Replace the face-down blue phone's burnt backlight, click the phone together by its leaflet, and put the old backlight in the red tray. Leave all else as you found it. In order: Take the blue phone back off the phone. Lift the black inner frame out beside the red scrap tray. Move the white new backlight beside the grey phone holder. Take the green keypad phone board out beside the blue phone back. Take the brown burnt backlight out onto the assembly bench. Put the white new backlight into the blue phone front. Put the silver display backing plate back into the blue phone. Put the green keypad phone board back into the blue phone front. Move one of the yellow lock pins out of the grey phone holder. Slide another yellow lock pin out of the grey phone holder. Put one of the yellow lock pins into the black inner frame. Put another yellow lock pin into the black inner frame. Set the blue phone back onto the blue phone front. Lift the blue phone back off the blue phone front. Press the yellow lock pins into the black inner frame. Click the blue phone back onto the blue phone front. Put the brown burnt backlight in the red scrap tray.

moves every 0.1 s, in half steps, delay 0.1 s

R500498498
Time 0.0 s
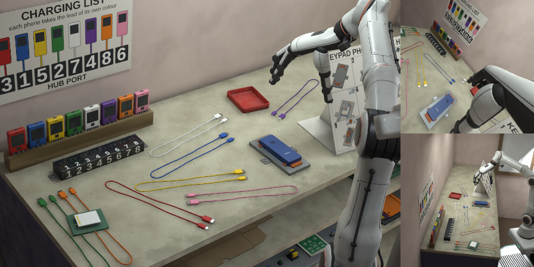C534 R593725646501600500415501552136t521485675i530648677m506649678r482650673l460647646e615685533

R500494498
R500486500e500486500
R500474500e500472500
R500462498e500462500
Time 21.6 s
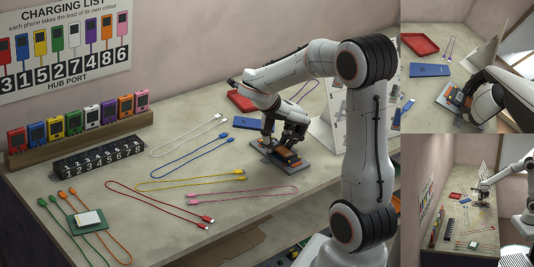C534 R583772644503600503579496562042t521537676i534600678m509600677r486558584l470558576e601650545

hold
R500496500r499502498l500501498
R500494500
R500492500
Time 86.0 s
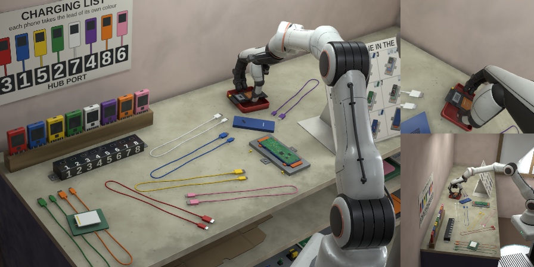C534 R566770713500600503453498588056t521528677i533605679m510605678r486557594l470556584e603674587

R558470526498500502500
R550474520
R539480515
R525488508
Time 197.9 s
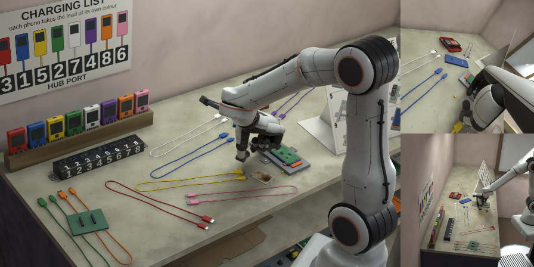C534 R563775632501600506564495576005t524547655i525586656m509561605r486557593l469555584e600648539

R509498489500536504500
R509498491500536504500
R511498491502536504500
R511498489504536504500
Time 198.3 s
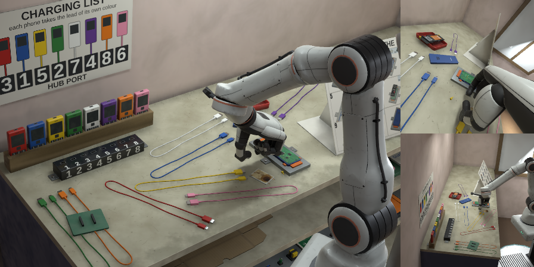C534 R565775630498600508583497555005t524547655i525586656m509561605r486557593l469555584e597649541

R513500487506536502500
R513500487508536499500
R515500489508534497500
R515502489508536495500
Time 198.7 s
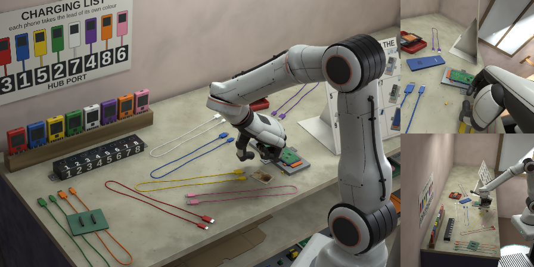C534 R567774628500599514595496530005t524547655i525586656m509561605r486557593l469555584e595650544

R515502489508536495500
R515504489508534497500
R515502489510536497500
R515502489510536497500
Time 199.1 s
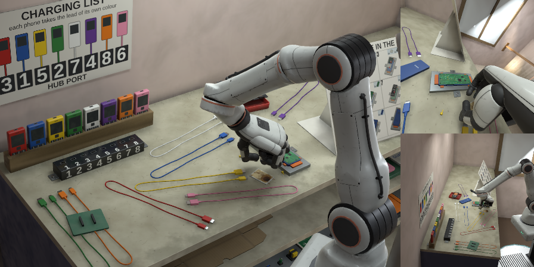C534 R571775626507598520600493502005t524547655i525586656m509561605r486557593l469555584e591652547

R515502489508536497500
R515502489508536497500
R515502489508536497500
R515502489508536497500
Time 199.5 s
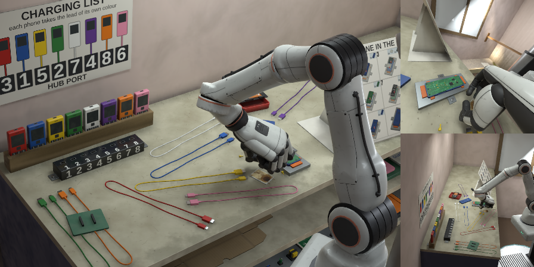C534 R575775623515596524596492474005t524547655i525586656m509561605r486557593l469555584e588654551

R515502489508536497500
R515502491508534497500
R515504491510536497500
R513502491510536497500
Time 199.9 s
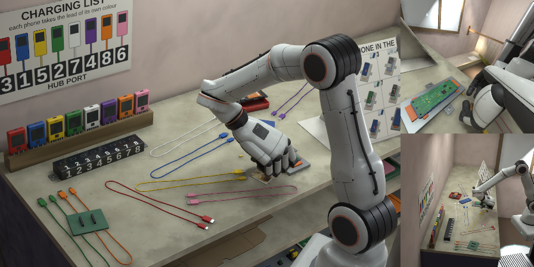C534 R578776621523594526585493449005t524547655i525586656m509561605r486557593l469555584e586657555

R515502491508536497500
R515502491508534499500
R513502491510534499500
R513502489508532497500
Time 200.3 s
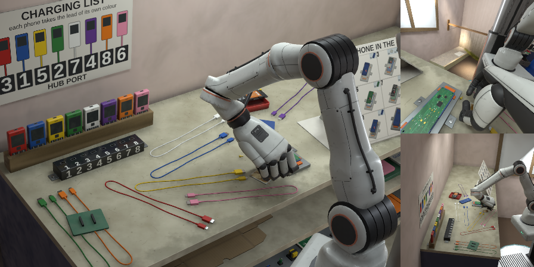C534 R582777620531592525568497427005t524547655i525586656m509561605r486557593l469555584e586658559

R510500493504520498500
hold
hold
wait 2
R507510508500514502500
